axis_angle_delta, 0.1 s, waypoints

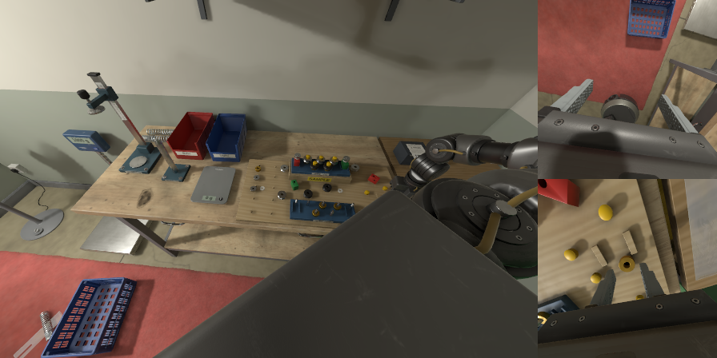R 151 -699 57, 0 0 -100, -74 -67 0, 42. L 447 759 216, 2 0 -100, 79 -61 1, 110. Base. Head -32 52. Camera 89 -40 698, 54 -33 -78, -54 -84 -1

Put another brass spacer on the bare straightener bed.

right position: -0.2 0.1 -1.0; rotation: -0.01 0.00 1.00 6.6
left position: -0.3 -0.1 -0.4; rotation: 0.07 0.99 -0.11 0.6
base: 0.0 0.0 0.0
